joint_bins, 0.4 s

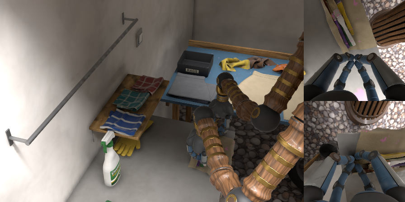R joints -65 43 124 109 -30 -91 -107, 443 -300 934, 0 16 -99, 72 68 11, 14, tips 0 -13 175, 21 -7 178, -7 21 177, -13 0 173. L joints 54 36 -109 113 39 -87 84, 466 1 1019, 0 -21 -98, -94 -33 7, 8, tips 0 14 179, 14 0 179, 0 -14 179, -14 0 179. Torso joints 666. Base. Camera 279 1205 2206, 27 -76 -59, -95 -32 -1

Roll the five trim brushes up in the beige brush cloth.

129 126 128 127 132 122 122 0 128 128 128 128 128 128 128 128 128 128 128 128 128 128 128 128 128 128 128 10 128 128 128 128 128 128 128 128 128 128 128 128 128 128 128 128
